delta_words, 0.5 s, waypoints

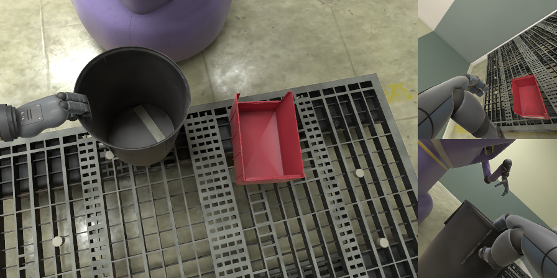R -217 573 201, 50 85 14, 81 -52 26, 0, tips 16 31 105, 26 46 106, 7 46 106. L 186 347 375, 0 100 0, -64 0 77, 83, tips 17 11 104, 26 -92 107, 7 -92 107. Camera 960, 7 96 25, 100 -7 0

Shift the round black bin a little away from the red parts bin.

R left 4 down 18 ccw 1 close 1t500501500i500500499m500500499 L right 0
